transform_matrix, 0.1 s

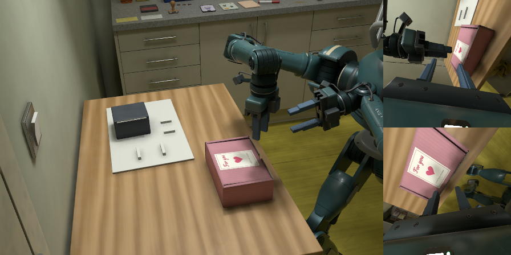R 433 -190 158, 0 -1 -100, -97 -25 0, 39. L 349 -142 178, 84 -49 -24, -21 12 -97, 50. Base. Camera 1157 391 760, -54 -65 -54, -75 66 -5
right matrix: 0.252 -0.968 0.000 0.433 -0.968 -0.252 -0.005 -0.190 0.005 0.002 -1.000 0.158; gripper: 0.039
left matrix: -0.506 -0.207 0.837 0.349 -0.863 0.116 -0.493 -0.142 0.005 -0.972 -0.237 0.178; gripper: 0.050
base: 0.000 0.000 0.000

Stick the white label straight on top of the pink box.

right matrix: 0.250 -0.968 -0.002 0.425 -0.968 -0.250 -0.006 -0.187 0.005 0.003 -1.000 0.174; gripper: 0.069
left matrix: -0.505 -0.206 0.838 0.345 -0.863 0.116 -0.492 -0.140 0.005 -0.972 -0.237 0.190
